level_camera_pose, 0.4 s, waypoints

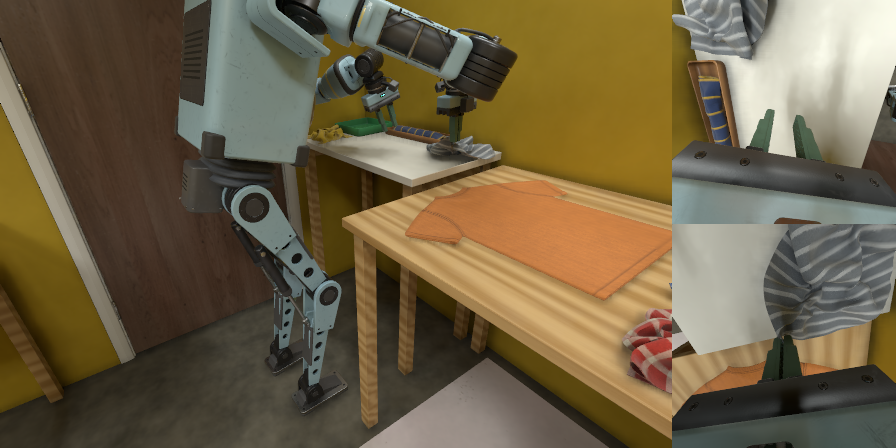R 333 248 1026, 4 100 3, 84 -5 54, 2. L 165 235 1199, 32 94 11, -89 34 -30, 28. Base. Camera 1127, -3 44 90, 100 6 0
R583562506504600503584495554002 L541559550532594511411534470028 B500500500

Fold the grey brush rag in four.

R575557500507600505584491553003
